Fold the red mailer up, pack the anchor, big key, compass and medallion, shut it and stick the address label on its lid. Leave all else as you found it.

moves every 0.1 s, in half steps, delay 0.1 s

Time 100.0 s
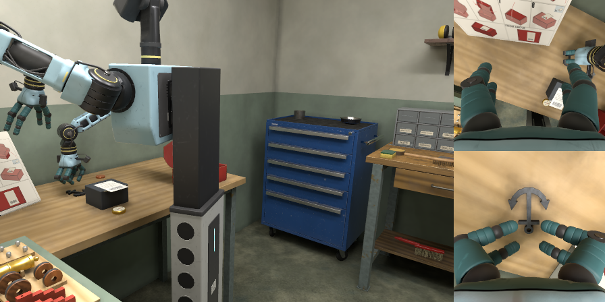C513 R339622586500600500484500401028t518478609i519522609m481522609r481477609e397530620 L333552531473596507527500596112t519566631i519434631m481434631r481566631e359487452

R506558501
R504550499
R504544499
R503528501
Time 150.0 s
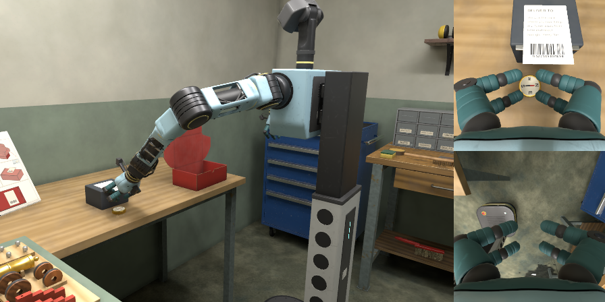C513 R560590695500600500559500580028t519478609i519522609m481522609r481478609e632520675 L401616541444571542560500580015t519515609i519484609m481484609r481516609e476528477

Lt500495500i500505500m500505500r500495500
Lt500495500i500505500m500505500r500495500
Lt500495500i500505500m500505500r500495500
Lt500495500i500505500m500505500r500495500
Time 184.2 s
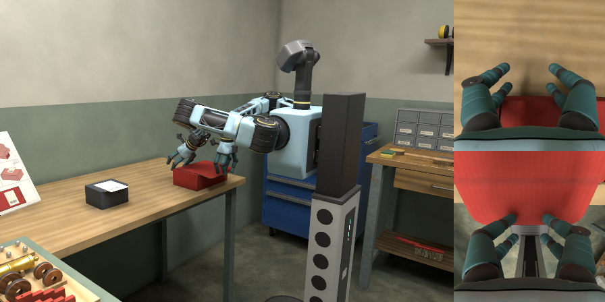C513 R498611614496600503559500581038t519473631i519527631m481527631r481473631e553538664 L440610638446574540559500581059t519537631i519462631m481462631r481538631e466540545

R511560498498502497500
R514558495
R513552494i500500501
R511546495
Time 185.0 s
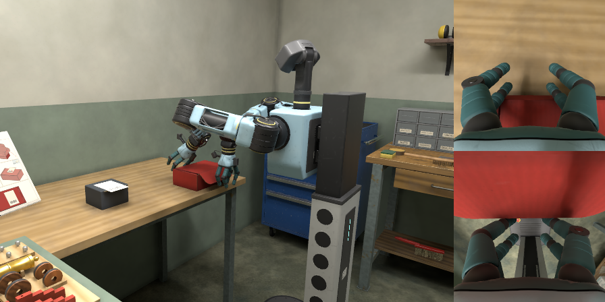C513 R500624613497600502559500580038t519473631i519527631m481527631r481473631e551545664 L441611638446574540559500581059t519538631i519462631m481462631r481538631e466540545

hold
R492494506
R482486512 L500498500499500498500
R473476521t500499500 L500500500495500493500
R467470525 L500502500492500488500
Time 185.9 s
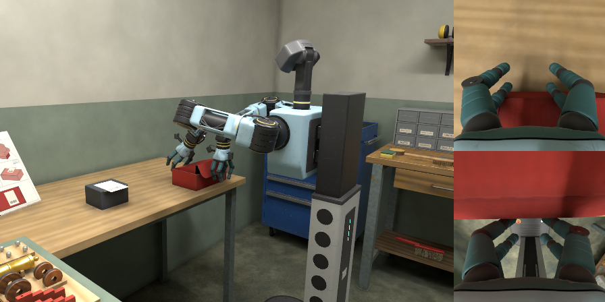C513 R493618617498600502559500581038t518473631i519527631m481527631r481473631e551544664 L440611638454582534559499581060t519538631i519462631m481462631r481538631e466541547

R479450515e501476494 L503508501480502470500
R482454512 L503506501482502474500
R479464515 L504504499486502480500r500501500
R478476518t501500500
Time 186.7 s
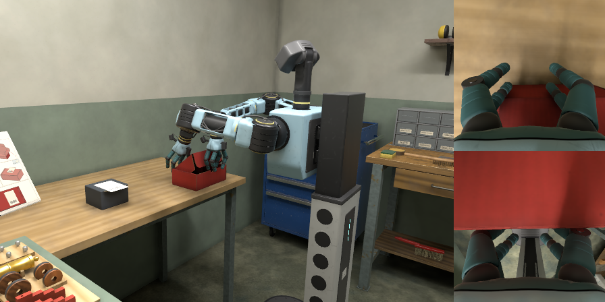C513 R486608623498600502559500581038t519473631i519527631m481527631r481473631e551540663 L440613638470593523559499581060t519538631i519462631m481462632r481538631e468544552

hold
Lr500501501
hold
Ri500499500
R501506502501500502500 L504500499t500489499i500512500m500512500r500489499
R499518503505498507500t499500500 Lr500489499
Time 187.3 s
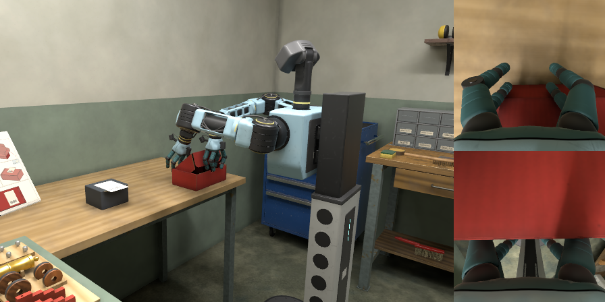C513 R485608623498600502559500581038t519473631i519527632m481527631r481473631e550540663 L440613638470593523559499581060t519538631i519462631m481462631r481538632e468544552

R499530503507498510500 L498500501496500498500t500488499i500512500m500512500r500488499
R499540503508498512500i500500499 L489500505493498493500t500488500i500512500m500512500r500488500
R499540503507498510500 L488492501489498488500i500505500m500510500r500488500
R500534500506498508500 L495476493490498485500t500496500i500505500m500505500r500495500
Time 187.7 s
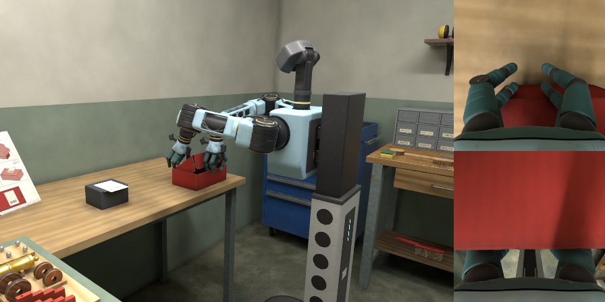C513 R485612624493600505558500581037t518473631i519526631m481527631r481473631e551541663 L440613639471593521559499581032t519524631i519476631m481475631r481527631e469545553

R500526500505498507500 L513450474490498485500t500498500i500504500m500504500r500495500
Rt501501500 L534422450492498488500t500497499i500506498m500505498r500495498
L552402430493500490500t500499500i500502500m500502500r500498500
L562396421494500492500t500496499i500506498m500507498r500493498
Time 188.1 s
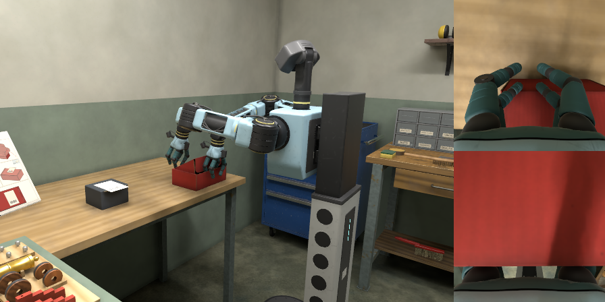C513 R485617624489599508558500582037t518473631i519527630m481527631r481473631e550542663 L440607636479596516558499582021t519518631i519481631m481482631r481519631e469543553

Ri500501501 L563414422494500492500t500501501i500498501m500499501r500501501
L558444433t500496499i500506498m500506498r500494498e491458441
L550482449t500502501i500498501m500497501r500503501
R503496501 L542514462
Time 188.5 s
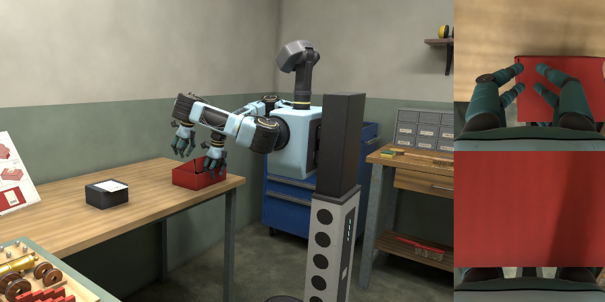C513 R485617624489599508558500582038t519474631i519528631m481527631r481473631e550542663 L450593624482597514558499581017t519517631i519484630m481485630r481516630e466534540

R504490499501500502500 L534532472
R504478499502500503500t500499500 L528538481t500501500
R505466497 L521532485
R506454498503500505500 L516526489
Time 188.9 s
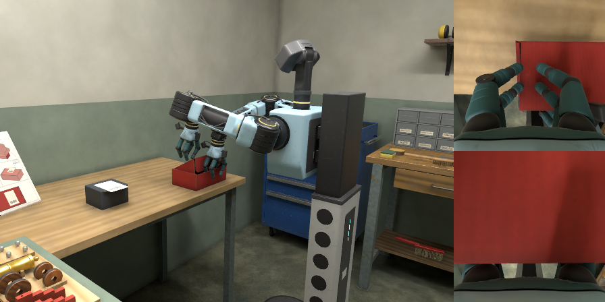C513 R485615624488599509558500582038t519473631i519528631m481527631r481473631e551540663 L455597619483598513558499582019t519518631i519483631m481483631r481518631e464534535

R521446495i500499500 L513522491
R546438493 L512526492
R575434499t499500500 L512532492
R601436513 L513538494r500501501
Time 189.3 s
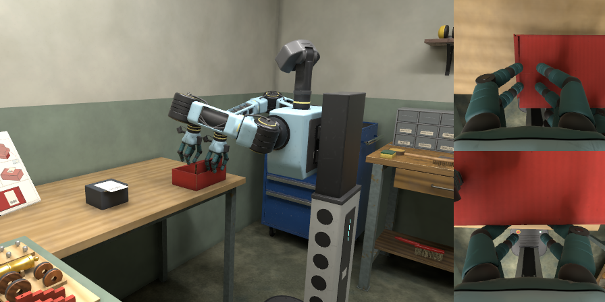C513 R489607623486599510557500582038t519473631i519527631m481527631r481473631e555535666 L457601618483598513558499582019t519518631i519483631m481482631r481518631e464535535

R614442538 L513538494
R618450569 L511536495
R617456592t501500500e641490563 L508528497
R614458606 L503518498
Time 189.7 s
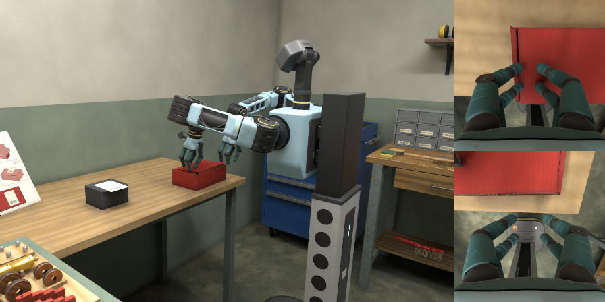C513 R506598629486598510557500582038t518473631i519527631m481527631r481473631e573532676 L459606617483598513558499582019t519518631i519483631m481482631r481518631e463537535

R596466589 L503510498
R563478559
hold
Lr500503501
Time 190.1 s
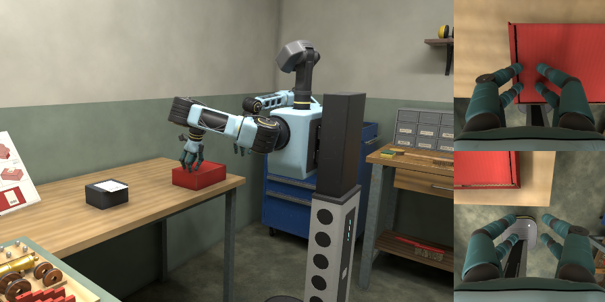C513 R519594642485598509557501582038t519473631i519527631m481527631r481473631e589533680 L459608617483598513558499582019t519518631i519483631m481482631r481517631e463538535

L499502498
hold
Lt500505500i500494500m500495500r500508500
L497494495502498499500r500509500
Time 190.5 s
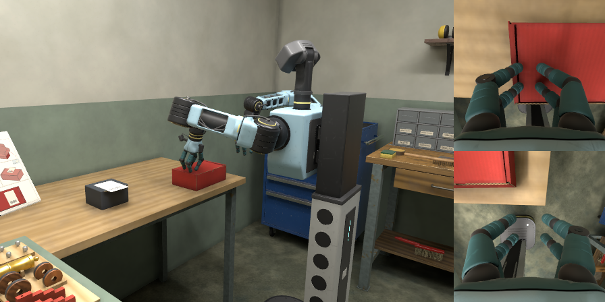C513 R520593643486599510558500582038t519473631i519527631m481527631r481473631e591533681 L459608616483598513558499582019t519518631i519483631m481482631r481518631e463538535

L489486481507492500500m500495500r500510501
L465484446520474501500m500494501
R502498496 L440486410534456501500m500494501r500500501e490502366
L423490381547442497500m500497501r500497500e499516326
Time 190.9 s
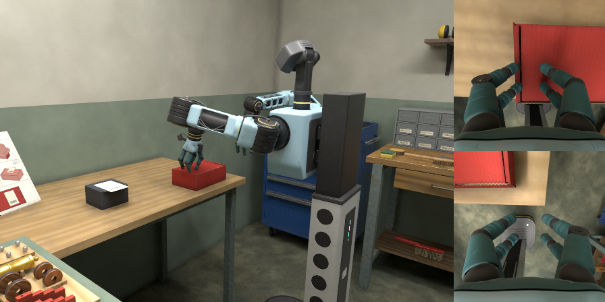C513 R520593644487599510558500582038t519473631i519527631m481527631r481473631e591533680 L457607614483597515554496584030t519523631i519477631m481479631r481526631e462537531

L418494370551436496500
L418496367554434497500m500501500
L418498367554434497500
L416498368554434497500
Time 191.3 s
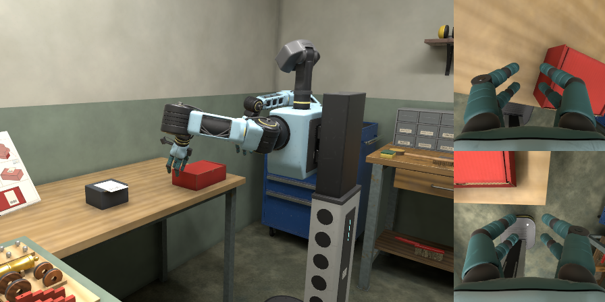C513 R520593643487599510558500582038t519473631i519527631m481527631r481473631e591533681 L444605596476591534525472593030t519523631i519477631m481476631r481524632e463541502

L416498368552434498500
L416496368552434498500
L416498368552432498500
L415496369552432498500
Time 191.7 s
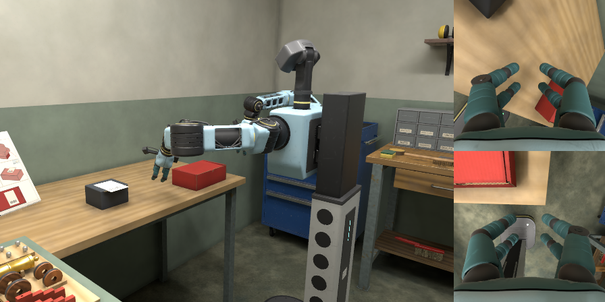C513 R520593643487599510558500582038t519473631i519527631m481527631r481473631e591533681 L428605573461578550488442581030t519523631i519477631m481477631r481524632e479553473

L415498369552432498500e588538430
L415498369552434498500e578534444
L420498378550438499500e566534459
L446498411536454499500
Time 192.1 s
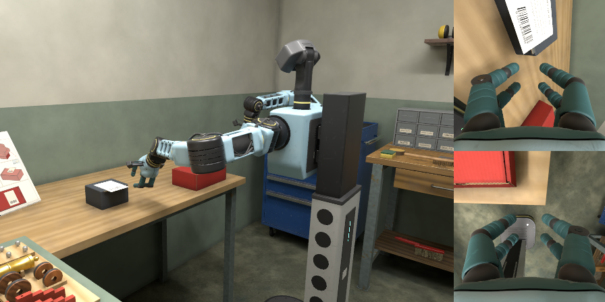C513 R520593643487599510558500582038t519473631i519527631m481527631r481473631e590533681 L415604555445565552464425556030t519523631i519477631m481477631r481524632e489557464

L470498450
hold
hold
hold
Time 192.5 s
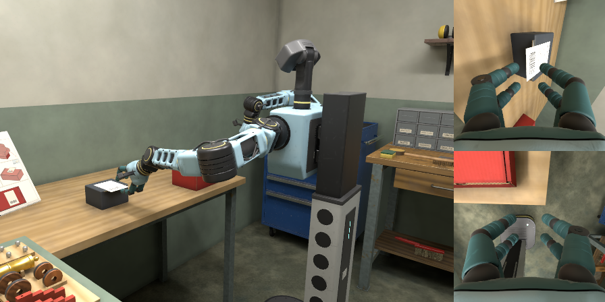C513 R520593643487599510558500582038t519473631i519527631m481527631r481473631e590533681 L408604544435557550454418535030t519523631i519477631m481477631r481524632e495560461

L502498499500500500500
hold
hold
hold
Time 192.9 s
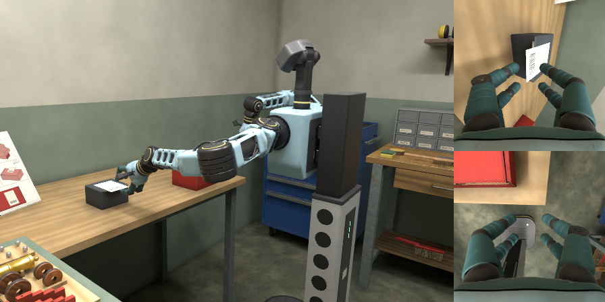C513 R520593643487599510558500582038t519473631i519527631m481527631r481473631e590533681 L408604544435557550454418535030t519523631i519477631m481477631r481524632e495560461

L489512512t500499500i500502500m500503499r500496499
L476526521t500494498i500508498m500509497r500490497
L467534530500498500500t500498499i500502499m500503499r500496499
L468532527t500494499i500509498m500509498r500491498
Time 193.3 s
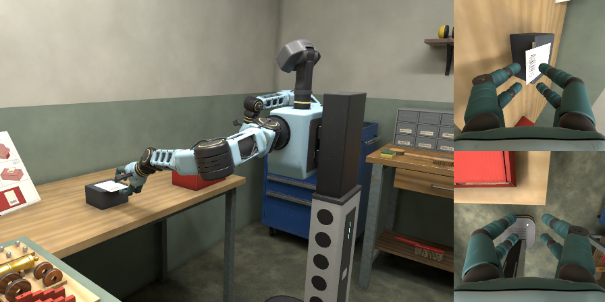C513 R520593643487599510558500582038t519473631i519527631m481527631r481473631e590533680 L404607546435557550454418535022t519520630i519481630m481482629r481518630e490558464

L471526525t500500501i500501500m500500501r500499500
L476520521t500495499i500508498m500507498r500492498
L485514513t500500501i500500501m500500501r500500501
Lt500501501i500497502m500496502r500505502
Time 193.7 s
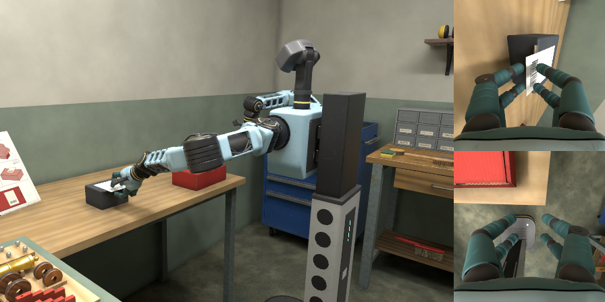C513 R520593643487599510558500582038t519473631i519527631m481527631r481473631e590533681 L400611550435558550454418534015t519517630i519485629m481486629r481513629e485556467

L499502503
Lm500496501
Lt500501500
hold
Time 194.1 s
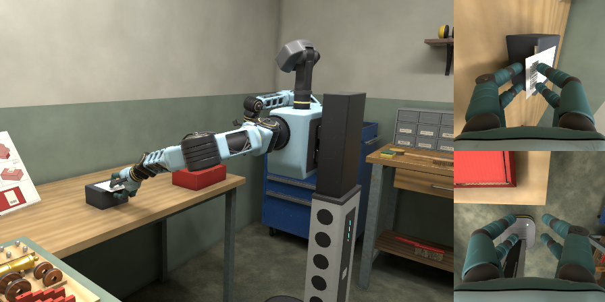C513 R520593643487599510558500582038t519473631i519527631m481527631r481473631e590533681 L400612550435557550454418534021t519519631i519482631m481481631r481519631e483556469

Lt500495500i500505500m500505500r500495500
Lt500495500
Lt500495500i500505500r500494500
Lt500495500i500505500m500505500r500494500
Lt500495500i500505500m500505500r500495500
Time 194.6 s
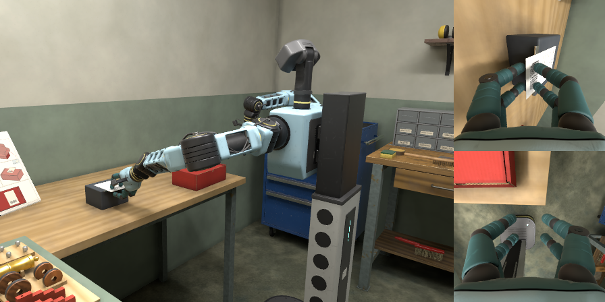C513 R520593643487599510558500582038t519473631i519527631m481527631r481473631e590533681 L400612550435557550454418534010t519513631i519487631m481486631r481513631e483556469

Lt500495500i500505500m500505500r500494500
Lt500501500i500505500m500505500r500500499
Li500505500m500505500
Li500505500m500505500
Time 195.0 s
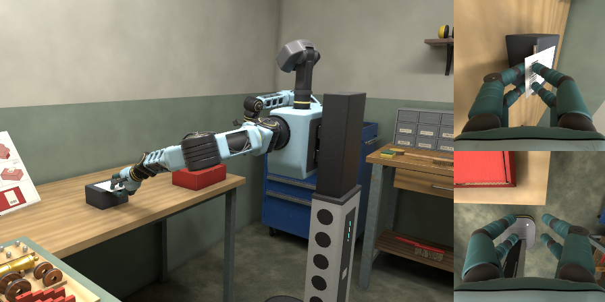C513 R520593643487599510558500582038t519473631i519527631m481527631r481473631e590533681 L400612550435557550454418534003t519512631i519493631m481492631r481512631e483556469

Lt500492497i500508496m500507496r500489496
L503494501t500491497i500508496m500507496r500487496
L503484501t500491497i500508495m500507496r500487496
L504472499t500491497i500509495m500508496r500487495
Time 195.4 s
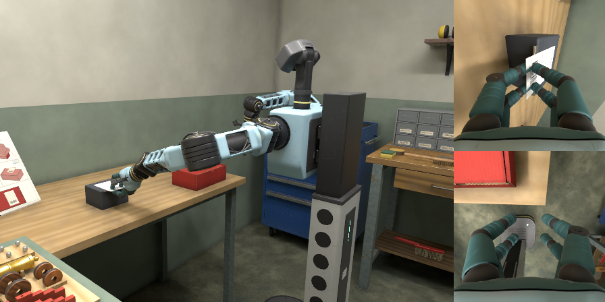C513 R520593643487599510558500582038t519473631i519527631m481527631r481473631e590533681 L399612551435557550454418534000t519510631i519495630m481495630r481510631e483556469

L505458497i500510494m500510494r500487494
L507440495t500492497i500512494m500511494r500487494
L510420493t500492496i500513492m500512493r500486493
L509398496
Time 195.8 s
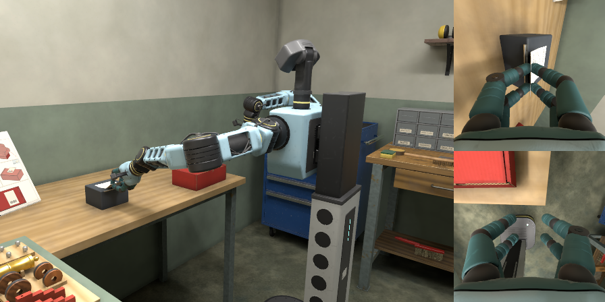C513 R520593643487599510558500582038t519473631i519527631m481527631r481473631e590533681 L400605550435557549454418534000t519508630i519496630m481496629r481508630e485556467

L509380496t500490495i500514492m500514493r500484492
L509390496
L508424497t500489495i500516491m500516492r500482491
Lt500488494i500517490m500517490r500481490
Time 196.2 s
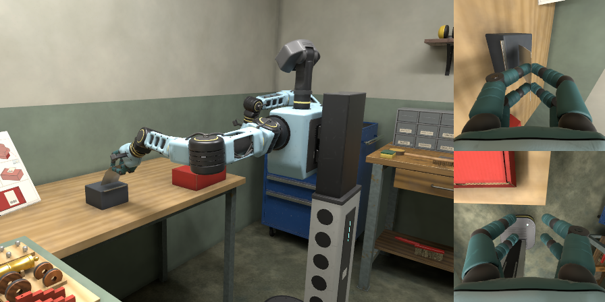C513 R520593643487599510558500582038t519473631i519527631m481527631r481473631e590533681 L401587549435558550454418534000t519508630i519497629m481496629r481507630e488556465

Lt500487494i500518489m500518489r500480489
Lt500487493i500519488m500519488r500479488
Lt500486493i500520488m500520488r500478487
Lt500485492i500521486m500521487r500477486
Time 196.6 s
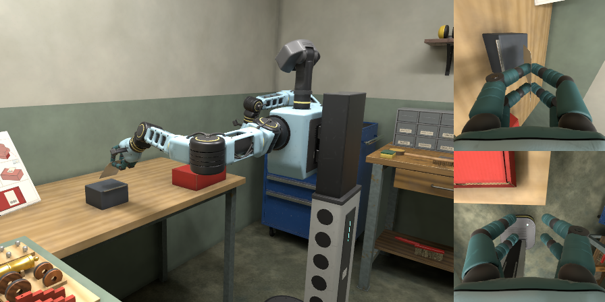C513 R520593643487599510558500582038t519473631i519527631m481527631r481473631e590533680 L401586549435558550454418534000t519507630i519497629m481496629r481507630e488556465

L504498499i500522486m500522486r500476485
R493500507501500502500t500502500i500495499m500496500r500503500 L521498520t500484492i500523485r500475485
R476498521502500503500t500507499i500489497m500490498r500510498 L550498555t500483491i500524484m500524484r500474483
R458498534503500505500t500503499i500495498m500496499r500504499 L580500591i500525483m500525483r500473482
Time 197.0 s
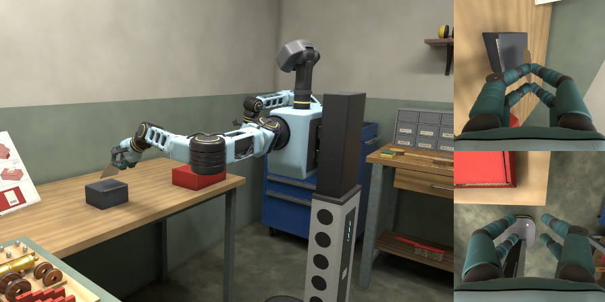C513 R519593644486599510558500582032t519475631i519523631m481524631r481476631e590533680 L403586551435557550454418534000t519507630i519497629m481496629r481507630e488556465

R448496541505500507500t499500500i500502500m500501500r500499500 L596500611t500482490i500526482r500472481
R445496543505500507500m500504501r500496501 L603500621t500481489i500527481m500526481r500471480
R445496543505500507500t500499501 L606500621500498500500i500528480m500527480r500470480
R443496544505500507500i500502501 L606500621t500480488i500529479m500528479r500469478
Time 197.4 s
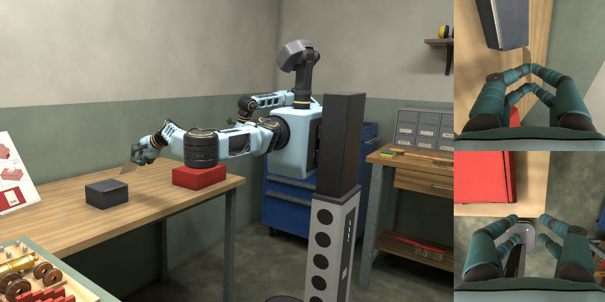C513 R511593650484598512558499582032t518475631i519523630m481524631r481476630e587533680 L417586567435558549454418534000t519507629i519497629m481497629r481507630e483554468

R443496544505500507500 L607500620
R443496544503500508500 L607500620t500479487i500530477m500530477r500467476e426454607
R444496541504500509500e473500492 L607500620t500478487i500531476
R442496543506500508500e472498490 L605500620501498502500
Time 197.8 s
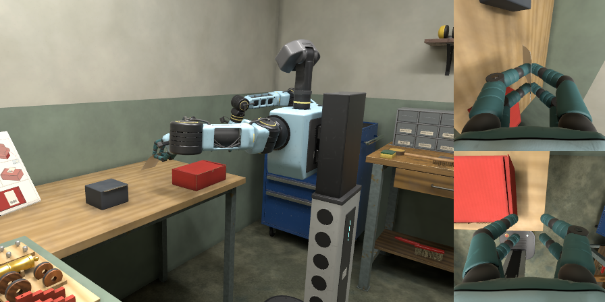C513 R502592657481597514558500582033t519475631i519525631m481525631r481475631e583534680 L433586586434558548453418534000t519507629i519497629m481497629r481507630e472548481

R444496541506500508500e469496490 L605500620
R442496543505500507500 L605500620
R442496543505500507500 L607500620
R445496543505500507500 L607500620502500499500r500466475
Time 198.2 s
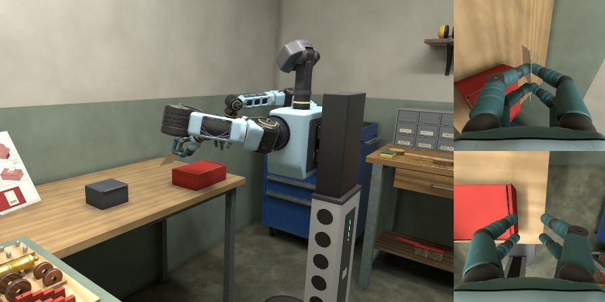C513 R492592664478596516558500582033t519475631i519525631m481525631r481475631e578534678 L449586605433557548454418533000t519507629i519497629m481497629r481507630e463541505

R444496541506498508500 L607500620
R444494541506498508500 L607500620e521494668
R444494541506500508500 L609502619500500500500e537500666
R453496535505500507500 L593500599e540502635
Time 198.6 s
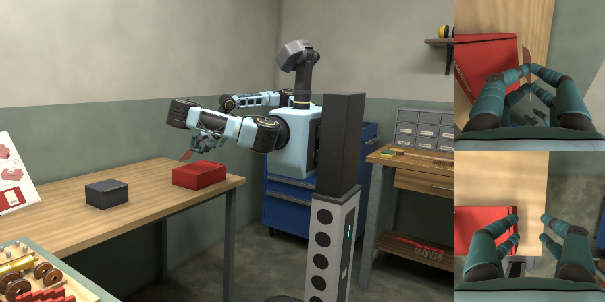C513 R483592671475595518557500582033t519475631i519525631m481525631r481475631e573535676 L466586624433557547453418533000t519507629i519497629m481497629r481507630e462539532

R469496522 L561500564e530504586
Le516500537
hold
hold
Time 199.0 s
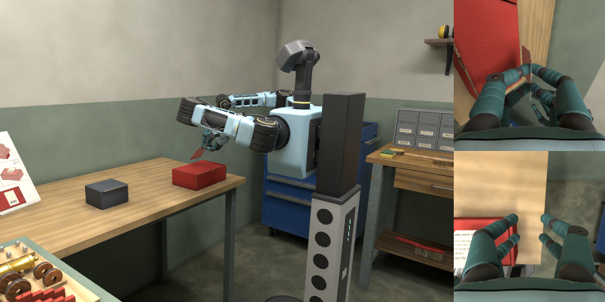C513 R478591675473594519557500582033t519475631i519525631m481525631r481475631e569536675 L475587635433557547453418533000t519507629i519497629m481497629r481507630e468539549

hold
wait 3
L499500498
hold
hold
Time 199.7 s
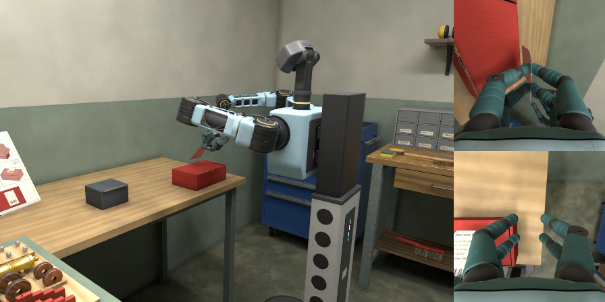C513 R478591675472594520557500582033t519475631i519525631m481525631r481475631e569536675 L475587635433557547453418533000t519507629i519497629m481497629r481507630e468539549

L501498497
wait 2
R489504476 L499520498
R476510458 L497542499
R464514440 L499558496501500502500
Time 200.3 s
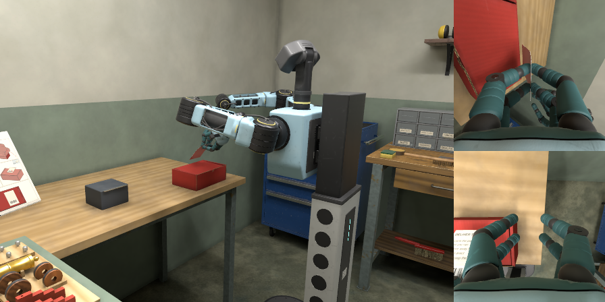C513 R477591674472594520557500582033t519475631i519525631m481525631r481475631e568536675 L475587635433557547453418533000t519507629i519497629m481497629r481507630e468539549

R457516435 L504560492504500502500
R454520427 L512556489503500505500
R450524420 L518552488503500505500
R445534409 L520548486503500505500
